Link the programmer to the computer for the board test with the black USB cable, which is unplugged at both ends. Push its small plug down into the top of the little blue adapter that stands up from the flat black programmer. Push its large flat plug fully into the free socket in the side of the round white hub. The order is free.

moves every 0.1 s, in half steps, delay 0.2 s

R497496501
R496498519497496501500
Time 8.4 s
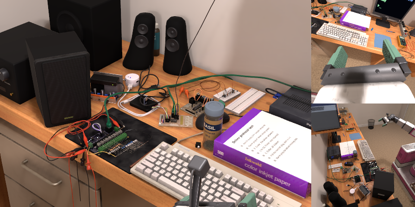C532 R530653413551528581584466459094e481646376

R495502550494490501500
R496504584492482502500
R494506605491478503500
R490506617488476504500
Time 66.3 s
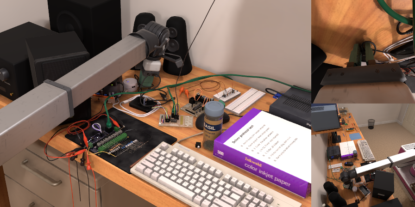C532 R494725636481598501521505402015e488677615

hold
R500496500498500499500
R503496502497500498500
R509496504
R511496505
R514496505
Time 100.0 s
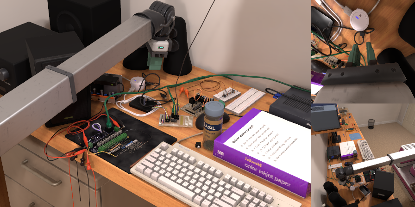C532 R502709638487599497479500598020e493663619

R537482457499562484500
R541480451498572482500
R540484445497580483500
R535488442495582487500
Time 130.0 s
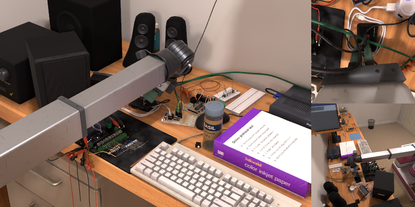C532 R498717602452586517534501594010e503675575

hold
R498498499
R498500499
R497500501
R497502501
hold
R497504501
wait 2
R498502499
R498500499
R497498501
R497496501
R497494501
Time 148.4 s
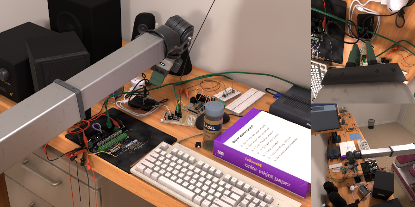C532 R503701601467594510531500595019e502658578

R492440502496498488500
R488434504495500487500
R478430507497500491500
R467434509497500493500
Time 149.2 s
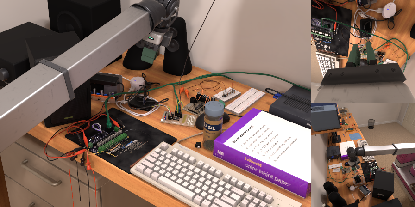C532 R496680603477597507531500595019e491637581

R485482504
hold
hold
hold
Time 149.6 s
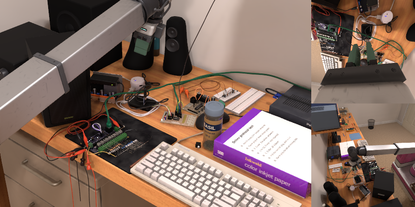C532 R492676605477597507531500595019e488634582

R497496501501500498540
R497496501501500498540
R498496499500500500540
R498496499500500500515
hold
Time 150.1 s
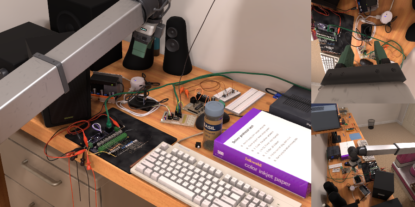C532 R492676605477597507531500595064e487634582

hold
hold
hold
hold
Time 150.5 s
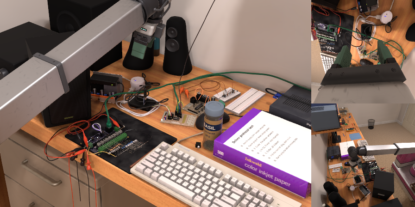C532 R492676605477597507531500595070e487634582

hold
hold
hold
hold
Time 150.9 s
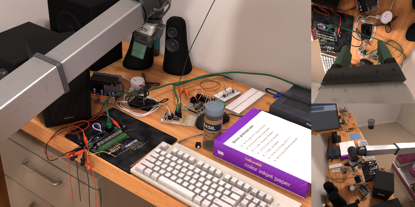C532 R492676605477597507531500595070e487634582

done
